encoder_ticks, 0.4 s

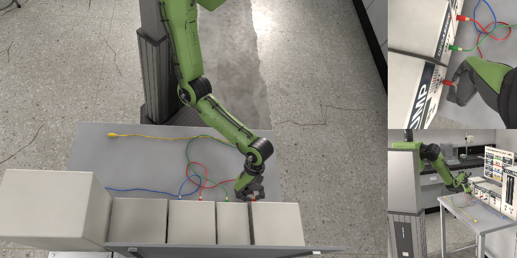R joints 26 14 68 -80 155, 615 -342 41, 75 3 -66, -59 -44 -68, 6, tips 16 32 106, 18 61 108, 6 44 66, -10 41 59. Torso joints 808. Base. Camera 546 -714 1008, -24 40 -88, 76 65 9
2349,2213,2825,1139,3807,6,16,32,106,18,61,108,6,44,66,-10,41,59,808,0,0,2048

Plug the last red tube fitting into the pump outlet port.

2320,2209,2864,1152,3803,6,17,32,106,18,62,108,6,43,73,-10,40,65,808,0,0,2048
